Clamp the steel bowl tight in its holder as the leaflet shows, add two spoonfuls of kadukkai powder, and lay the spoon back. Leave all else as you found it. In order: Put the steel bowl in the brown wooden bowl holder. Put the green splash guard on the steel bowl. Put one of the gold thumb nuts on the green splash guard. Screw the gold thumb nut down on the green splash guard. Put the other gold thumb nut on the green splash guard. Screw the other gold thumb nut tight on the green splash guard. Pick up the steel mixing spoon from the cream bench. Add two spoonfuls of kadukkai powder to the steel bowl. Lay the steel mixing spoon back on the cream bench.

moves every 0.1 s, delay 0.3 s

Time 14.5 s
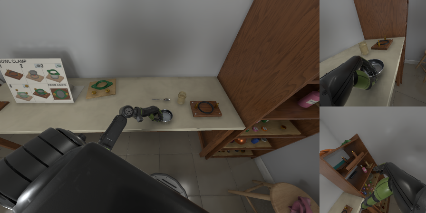C551 R623547220495537593600494507096t515488623i521606624m504606625r487607622l472604602e570597149 L500649345552584486434529431000t516459623i524445624m506444624r490460560l479460554e427627270 E527551

L504460502500496500500
L507452502500493500500t501490496r499499499l500499499e506501508
L511448502500492500500t501488495i498507497m500507497e513502512
L516449503500491500500t501486494i498508497r500499499
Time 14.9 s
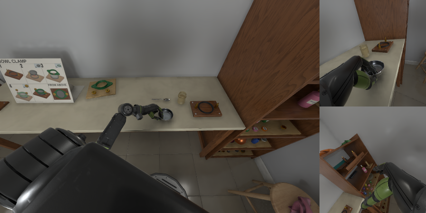C551 R623547220495537593600494507096t515488623i521606624m504606625r487607622l472604602e570597148 L501639344552584487436529429000t516459623i524445625m506444624r490459557l478459552e426626271 E527551

L522452505500491500500t502484494m500508496r500498499
L527454505500491500500
L529455506500491499500i498509497
L530456506500491499500
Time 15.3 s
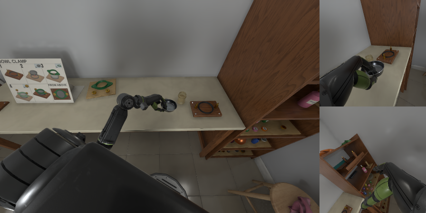C551 R623547220495537593600494507096t515488623i521606624m504606625r487607622l472604602e570598149 L508618346553585494445529422000t516458622i523444625m507444624r490458556l478458551e433627279 E527551

L530456505500492500500
L531456505500492500500e534482542
L533458506500490500500e533477542
L535463507500489500500e529473541
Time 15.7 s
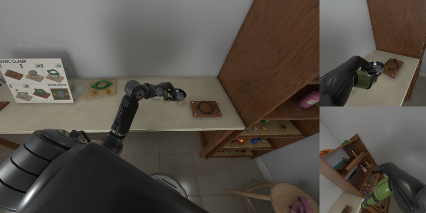C551 R623547220495537593600494507096t515488623i521606624m504606625r487607622l472604602e570598148 L520599348554584501456529415000t516458623i523444625m507444624r490457556l478458551e449625294 E527551

L541477507501488500500e522472536
L545494507501487500500e518477526
L543514507500488499500e513487513
L538530506500489499500e506493506
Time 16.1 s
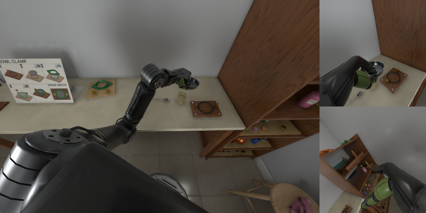C551 R623547220495537593600494507096t515488623i521606624m504606625r487607622l472604602e570598148 L536585350552585509470529409000t516458623i523444625m507444624r490457556l478458551e461613311 E527551

L533540506501490499500e503498502
L530543505501491499500e505499500
L529544504500492499500e512503494
L529544504500492499500e520506487
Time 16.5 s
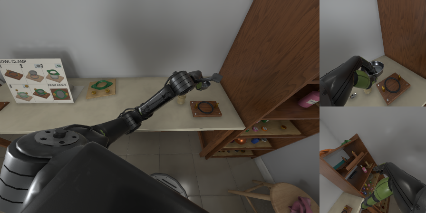C551 R622547220495537593600494507096t515488623i521606624m504606625r487607622l472604602e570597148 L553595354550585519486529405000t516458623i523444625m507444624r490457556l478458551e465609315 E527551

L529545504500492500500e525508482
L530544504500491500500e528506482
L529544504500491500500e530503482
L527541503500492500500e529497488
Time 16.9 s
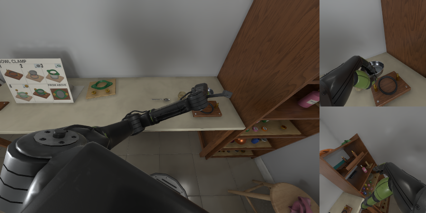C551 R623547220495537593600494507096t515488623i521606624m504606625r487607622l472604602e570597148 L566614356547584525498530405000t516458623i523444625m507444624r490457556l478458551e472611311 E527551

L522534502500494499500e523491496
L515524502500496499500e518490500
L507513501499498500500t501486494i499510496e511494500
L501504500499499500500e505498500
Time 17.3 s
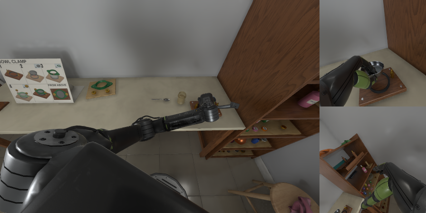C551 R622547220495537593600494507096t515488623i521606624m504606625r487607622l472604602e569597148 L578630358544584531510530405000t516458623i523444625m507444624r490457556l478458551e483609307 E527551

hold
hold
hold
hold
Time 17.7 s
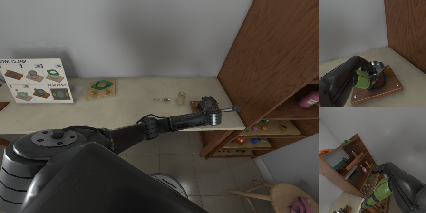C551 R622547220495537593600494507096t515488623i521606624m504606625r487607622l472604602e569597148 L580634358544584532512529405000t516458623i524445625m507444624r490457556l478458551e486608307 E527551

hold
L498500500
hold
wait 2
L499503498503500500500
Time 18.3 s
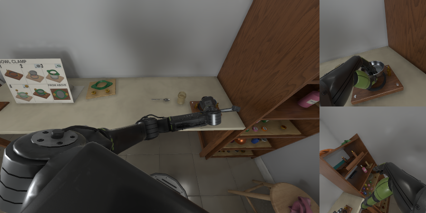C551 R622547220495537593600494507096t515488623i521606624m504606625r487607622l472604602e569597148 L580634358544584531512529405000t516458623i524445625m507444624r490457556l478458551e486608307 E527551

L498508497506500500500e497501501
L497512496507500499500e496499504
L496512498506500499500e497498505
L497513498504500500500e499498503
L499512499502500500500e501498501
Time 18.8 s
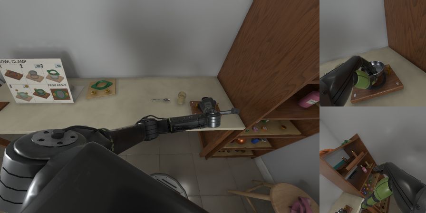C551 R622547220495537593600494507096t515488623i521606624m504606625r487607622l472604602e570597148 L580636357544582536512534407000t516458623i524445625m507444624r490457556l478458551e485608307 E527551

L499511500e502498501
L499509500e502498501
L499505500e501499501
Le501499500
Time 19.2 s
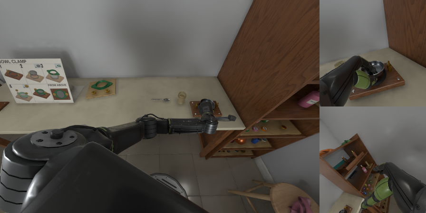C551 R622547220495537593600494507096t515488623i521606624m504606625r487607622l472604602e570598148 L579642357544580540512539409000t516458623i524445625m507444624r490457556l478458551e484607308 E527551

hold
hold
Lt501490496i498507497m499506497
L499500500t500497499i499502499m499502499
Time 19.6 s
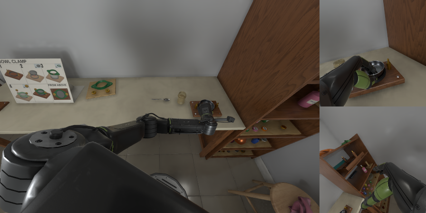C551 R622547220495537593600494507096t515488623i521606624m504606625r487607622l472604602e570597149 L579644357544580540512539409000t517458623i524444625m507444624r490457556l478458551e485607309 E527551

L499499500t500501500i500499500m500499500
L499496499t500503500i500497500m500497500
L498487498t500505500i500496500m501495500
L496478497t499514501i500489500m500489500r500502503l500501501
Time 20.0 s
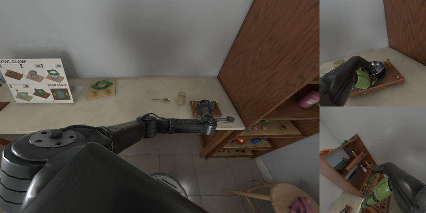C551 R622547220495537593600494507096t515488623i521606624m504606625r487607622l472604602e570598148 L579644357544580540512539409001t517458623i524443625m507443625r490457556l478458551e485607309 E527551

L493476496t499514501m500492500r500503504l501502505
L491479494t499510501i500494500m499495501r500501505l500501504
L494487495r500501503l500501503
Lr500500502l500500502
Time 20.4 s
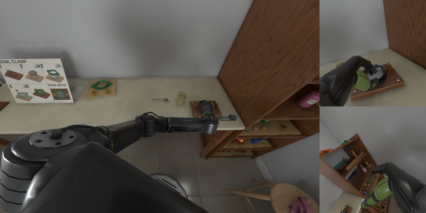C551 R622547220495537593600494507096t515488623i521606624m504606625r487607622l472604602e569598148 L578636355544580540512539409023t516471624i524433625m507433624r490459558l478460553e482606311 E527551

Lr500500502
Lr500500502l501500502
L499499500r500500502
Lr500500502l500500502
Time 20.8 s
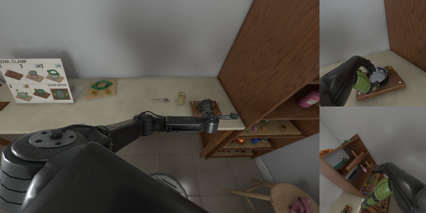C551 R622547220495537593600494507096t515488623i521606624m504606625r487607622l472604602e570598148 L577633354544580540512539409028t515475624i524432625m506432625r490459562l478460557e481607311 E527551

L498493500r500500502
L498482500r500500502e499494507
L489476499499503502500l501501501e490493513
L475477496497507504500e473495517
L461483494496509506500e460498517
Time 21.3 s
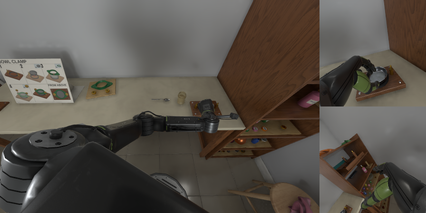C551 R622547220495537593600494507096t515488623i521606624m504606625r487607622l472604602e570598148 L576631354544580540512539409028t515475624i524432625m506432625r490459565l478460559e481606312 E527551

L454490493495510506500e453499515
L451496492495510507500e450497513
L451497492495510507500e450494511
L452497492495510507500e450491508
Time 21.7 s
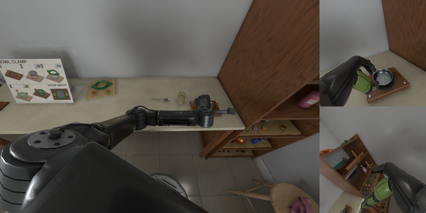C551 R622547220495537593600494507096t515488623i521606624m504606625r487607622l472604602e569598148 L565623352542585533500536407028t515475624i524432625m506432625r490459566l479461560e465605319 E527551

L454498491495510507500e451488506
L460498492495509506500
L469499495496506504500
L480499497498504503500
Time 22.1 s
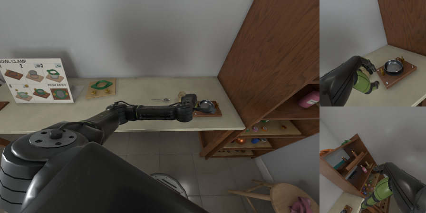C551 R623547220495537593600494507096t515488623i521606624m504606625r487607622l472604602e570597148 L544622348537590521483529406028t515475624i524432625m506432625r490459566l479461560e444601323 E527551

L491499499
hold
hold
hold
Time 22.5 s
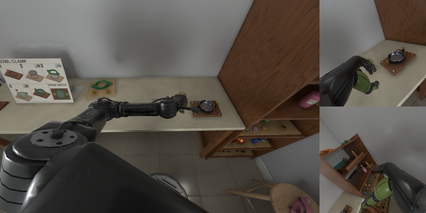C551 R623547220495537593600494507096t515488623i521606624m504606625r487607622l472604602e570598148 L533622345534593514473524407028t515475624i524432625m506432625r490459566l479461560e434598323 E527551

hold
hold
B502505505
B506513515
B511523526
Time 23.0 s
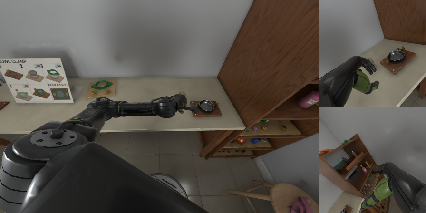C551 R623547220495537593600494507096t515488623i521606624m504606625r487607622l472604602e570598148 L533622345533593514473524407028t515475624i524432625m506432625r490459566l479461560e434598323 E527551

B515532535
L497502505 B518541544
B520548553
B522554559
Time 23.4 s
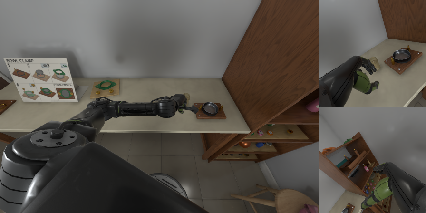C551 R622548221495536593600494507096t515488623i521606624m504606625r487607622l472604602e569597153 L532621346533593514473524407028t515475624i524432625m506432625r490459566l479461560e430598326 E527551

B524558564
B525561567
B526563569
B526563569
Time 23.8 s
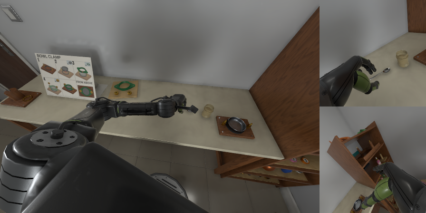C551 R622547220495537593600494507096t515488623i521606624m504606625r487607622l472604602e569597153 L532622345533593514473524407028t515475624i524432625m506432625r490459566l479461560e428597325 E527551

B525561568
B524558565
B522554559
B520548552
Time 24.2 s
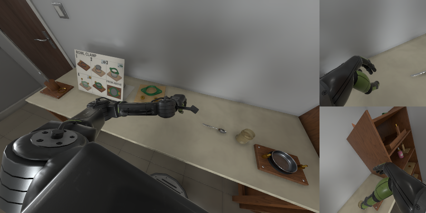C551 R622547220495537593600494507096t515488623i521606624m504606625r487607622l472604602e570597152 L532622345533593514473523407028t515475624i524432625m506432625r490459566l479461560e429597324 E527551

B517540545
L500498498500500500500 B514532536
B511523526
B507514515
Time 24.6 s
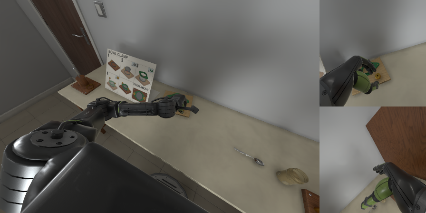C551 R623547220495537593600494507096t515488623i521606624m504606625r487607622l472604602e570597150 L533622345534593514473523407028t515475624i524432625m506432625r490459566l479461560e432598323 E527551

hold
hold
hold
hold
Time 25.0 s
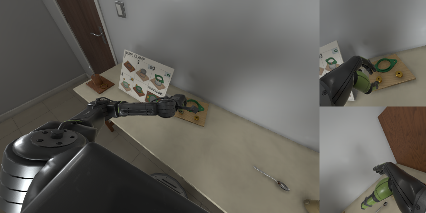C551 R623547220496537593600494507096t515488623i521606624m504606625r487607622l472604602e571597147 L533622344534593513473523406028t515475624i524432625m506432625r490459566l479461560e435597322 E527551

hold
hold
hold
L500500500
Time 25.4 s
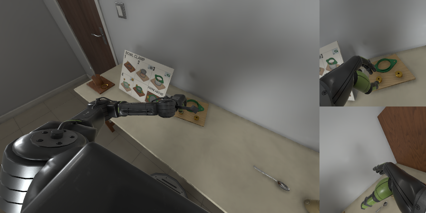C551 R623547220495537593600494507096t515488623i521606624m504606625r487607622l472604602e570598149 L533622345534593514473523407028t515475624i524432625m506432625r490459566l479461560e434598324 E527551

hold
hold
L507500510499503502500
L515500520497506504500
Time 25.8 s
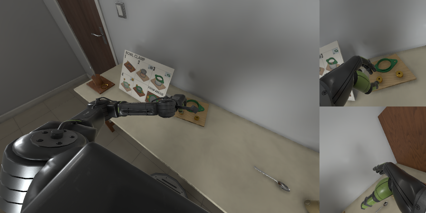C551 R623547220495537593600494507096t515488623i521606624m504606625r487607622l472604602e570597148 L533622345534593514473523407028t515475624i524432625m506432625r490459566l479461560e434598323 E527551

L523500530496508505500
L528501536495510506500
L531502539495511507500
L531505539495511507500e536481514
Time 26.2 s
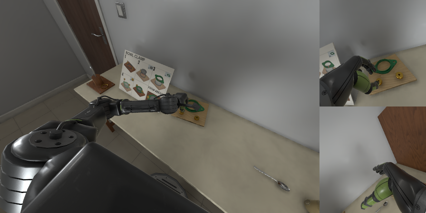C551 R623547220495537593600494507096t515488623i521606624m504606625r487607622l472604602e570597148 L537622350530595509467520408028t515475624i524432625m506432625r490459566l479461560e440595327 E527551

L527515534495511507500
L522524528496511507500
L515526520497509505500
L509520513498506503500
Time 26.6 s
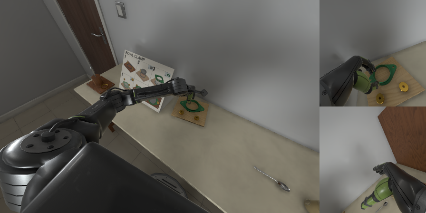C551 R623547220495537593600494507096t515488623i521606624m504606625r487607622l472604602e570597148 L549624364522598499453510412028t515475624i524432625m506432625r490459566l479461560e450589331 E527551

L503511506499503502500
hold
hold
hold
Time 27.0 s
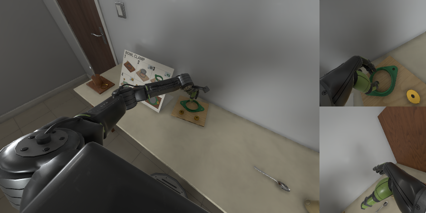C551 R623547220495537593600494507096t515488623i521606624m504606625r487607622l472604602e570597148 L556634373513599490441500420028t515475624i524432625m506432625r490459566l479461560e463587331 E527551

hold
Lt500507502i500490501m500496501r500500501
Lt498527501i500469498m500479500r499499515l500501505
Lt499544494i499452489m499462495r496476541l499494528
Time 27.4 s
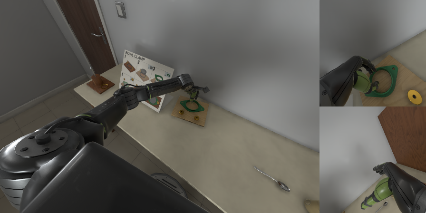C551 R623547220495537593600494507096t515488623i521606624m504606625r487607622l472604602e570597148 L556635373512599491440500420028t515475624i524432625m506432625r490459566l479461560e463587331 E527551

Lt500546485i497457485m498451486r495436544l494460544
Lt499535482i497470484m498460483r497414519l489421523
Lt500518487r500436496l492426496
Lt501507494m499491494r502471489l496458481
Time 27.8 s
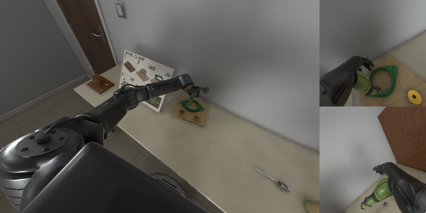C551 R623547220495537593600494507096t515488623i521606624m504606625r487607622l472604602e570597148 L556635373512599491440500420096t514510623i523392620m506402624r488449599l478461580e463587331 E527551

Lt501502497r502492495l501488490
L500500500t501497503i500506505m500505505r501505505l502505505
L502508499t500488509i500512510m500512510r500511509l502510510
L504516498i500511509m500512509r500512509l501510509
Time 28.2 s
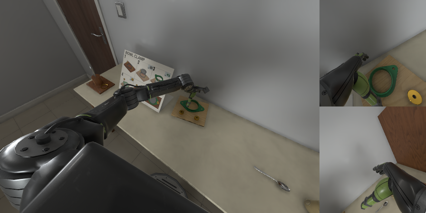C551 R623547220495537593600494507096t515488623i521606624m504606625r487607622l472604602e570597148 L556635373512599491440500420096t515536608i521371607m504370609r487371606l470379589e463587331 E527551

L503520497500501500500t500490506i500512508m500512508r500511508l501505504
L502519499t500494504i500506504m500505504r500504503
L500517499i500505503m500504503r500504503
L499513499t500497502
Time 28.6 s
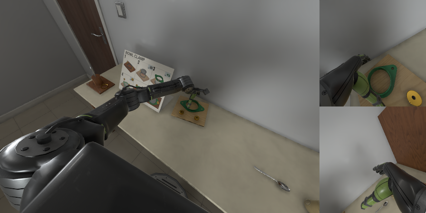C551 R623547220495537593600494507096t515488623i521606624m504606625r487607622l472604602e570597148 L558639373512599490440500420096t515525615i521382617m504382618r487382614l471389598e465589330 E527551

L499508500t500501500i500503502m500502501
Lt500497500i500505502m500503501
L499499500t500501500i500499500m500500499
Lt500499501m500499500l499498499
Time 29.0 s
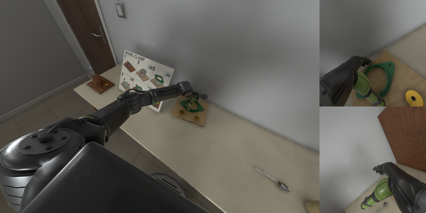C551 R623547220495537593600494507096t515488623i521606624m504606625r487607622l472604602e570597148 L558646372512599490440500420096t515519619i521388621m504387622r488387618l472391599e467592328 E527551

hold
hold
Ll500501500
Ll500501500
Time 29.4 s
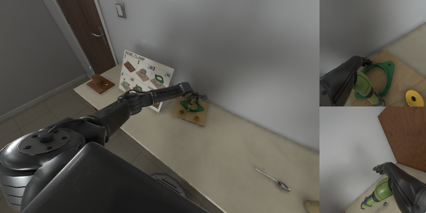C551 R623547220495537593600494507096t515488623i521606624m504606625r487607622l472604602e570597148 L558647373512599491440500420096t515520620i521388621m504388622r488387619l472390598e467592328 E527551

hold
Ll500499500
Ll500500501
Ll501500500
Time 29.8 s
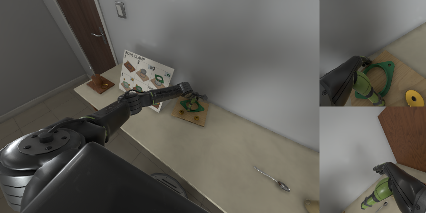C551 R623547220495537593600494507096t515488623i521606624m504606625r487607622l472604602e570597148 L558647373512599491440500420096t515519620i521388621m504387622r488387619l472391598e467592328 E527551

Lt500487504i500514504m500513503r500512503l501510506
Lt500486504l500513508
Lt500489503m500511502r500510502l500510505
Lt500506498i500505501m500501501r500508501l500504502
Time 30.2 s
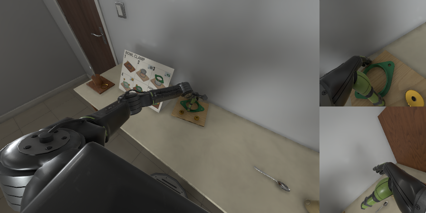C551 R623547220495537593600494507096t515488623i521606624m504606625r487607622l472604602e570597148 L558647373512599491440500420096t515516621i521391622m504391623r488391620l473394601e467592328 E527551

L498499500t500497501i500508502m500503501r500506500
Lt501484502i500513502m500505500
Lt501473503i500516501m500508500
hold
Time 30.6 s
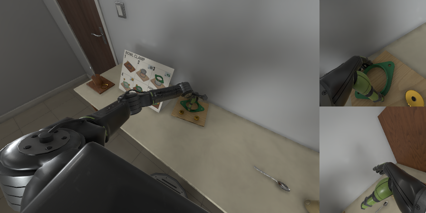C551 R623547220495537593600494507096t515488623i521606624m504606625r487607622l472604602e570597148 L558646373512599491440500420096t515512622i521403625m504399625r488404622l473404607e466592328 E527551

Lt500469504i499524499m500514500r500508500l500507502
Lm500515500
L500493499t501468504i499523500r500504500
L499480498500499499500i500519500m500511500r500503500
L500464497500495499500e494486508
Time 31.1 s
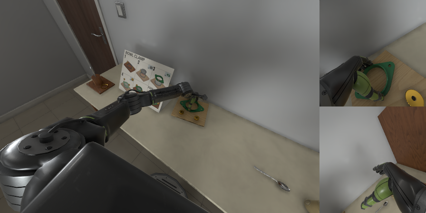C551 R623547220495537593600494507096t515488623i521606624m504606625r487607622l472604602e570597148 L558646373512599491440500420092t515509623i521404625m504401625r488406621l473407608e466592328 E527551

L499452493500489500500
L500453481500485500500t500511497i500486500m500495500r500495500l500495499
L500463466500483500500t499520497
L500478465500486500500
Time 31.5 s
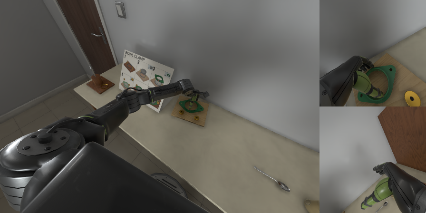C551 R623547220495537593600494507096t515488623i521606624m504606625r487607622l472604602e570597148 L558636371513599491444500417051t516484627i521423625m504412625r487411621l473412609e465587331 E527551

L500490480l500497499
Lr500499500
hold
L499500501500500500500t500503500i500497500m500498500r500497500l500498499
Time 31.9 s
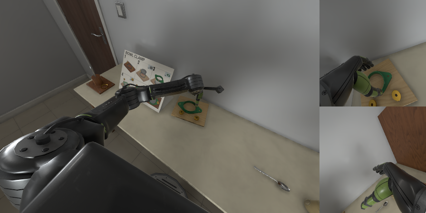C551 R623547220495537593600494507096t515488623i521606624m504606625r487607622l472604602e570598148 L558623360515599495463501407079t515500625i521406626m504406625r487406621l472407608e465587331 E527551

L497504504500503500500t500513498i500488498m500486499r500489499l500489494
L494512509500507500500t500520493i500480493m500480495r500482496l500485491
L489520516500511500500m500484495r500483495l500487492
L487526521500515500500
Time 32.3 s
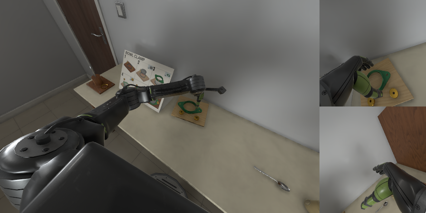C551 R622547220495537593600494507096t515488623i521606624m504606625r487607622l472604602e570597148 L558623360515599495463500407084t515503624i521404625m504404625r487403621l472404607e465587331 E527551

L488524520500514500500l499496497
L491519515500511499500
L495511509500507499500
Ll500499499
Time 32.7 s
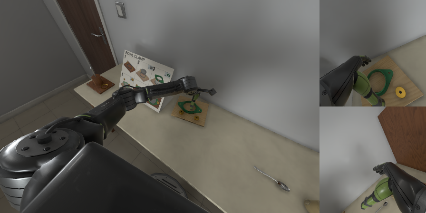C551 R622547220495537593600494507096t515488623i521606624m504606625r487607622l472604602e570597148 L554632367513599492447500415096t515521618i521386619m504385620r487385617l472389598e460589331 E527551

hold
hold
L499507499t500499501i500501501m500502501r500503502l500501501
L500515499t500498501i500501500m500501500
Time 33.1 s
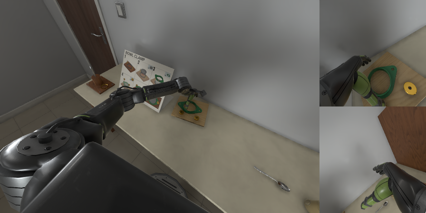C551 R623547220495537593600494507096t515488623i521606624m504606625r487607622l472604602e570597148 L553637370513599491440500420096t515521618i521385619m504385620r487384616l472389597e459589331 E527551

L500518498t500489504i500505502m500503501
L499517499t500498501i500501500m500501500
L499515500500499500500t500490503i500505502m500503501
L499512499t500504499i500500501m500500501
